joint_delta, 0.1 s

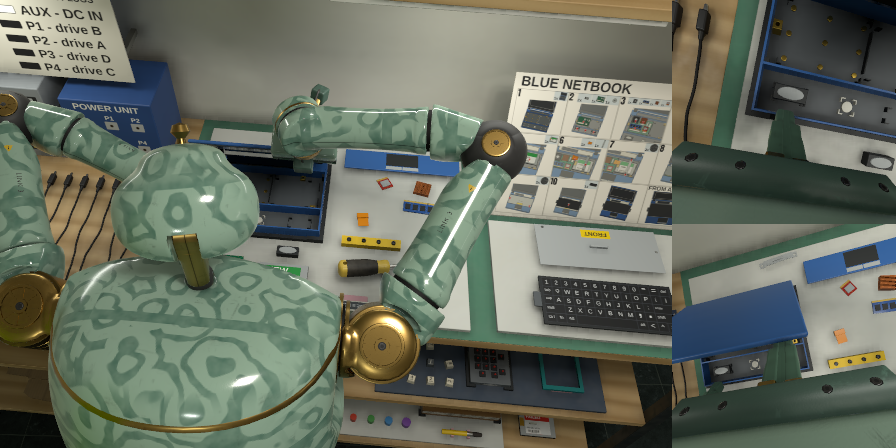R joints 137 32 -101 122 116 -96 119, 500 -98 1019, 49 1 -87, 0 -100 -1, 0. L joints 126 27 -111 136 99 -91 138, 432 90 889, 41 -1 -91, -1 -100 0, 0. Torso joints 205. Base. Camera -261 -186 1842, 60 2 -80, 8 -100 3

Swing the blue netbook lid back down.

R496487511411527487427500 L498500499498499501498500 B500500500
